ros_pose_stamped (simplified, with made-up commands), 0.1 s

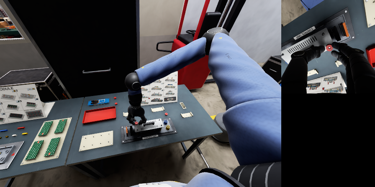R 543 -74 109, 0 -1 -100, 50 86 -1, 19, tips 0 -21 176, 15 20 178, -15 21 178. Base. Head -12 43. Camera 139 -21 776, 71 -14 -68, -20 -98 0
pose: {position: {x: 0.5425, y: -0.0744, z: 0.1089}, orientation: {x: -0.260, y: -0.965, z: 0.004, w: 0.001}}
gripper: {position: 0.0191}
thumb: {thumb_x: 0.0000, thumb_y: -0.0212, thumb_z: 0.1757}
index: {index_x: 0.0152, index_y: 0.0200, index_z: 0.1777}
middle: {middle_x: -0.0152, middle_y: 0.0208, middle_z: 0.1780}
base: {forward: 0.0000, left: 0.0000, turn_left: 0.000}
head: {pan: -0.202, tilt: 0.749}

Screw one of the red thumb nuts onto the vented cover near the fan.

pose: {position: {x: 0.5417, y: -0.0742, z: 0.1218}, orientation: {x: -0.261, y: -0.965, z: 0.004, w: 0.002}}
gripper: {position: 0.0264}
thumb: {thumb_x: 0.0000, thumb_y: -0.0252, thumb_z: 0.1767}
index: {index_x: 0.0152, index_y: 0.0249, index_z: 0.1779}
middle: {middle_x: -0.0152, middle_y: 0.0246, middle_z: 0.1780}
head: {pan: -0.204, tilt: 0.750}
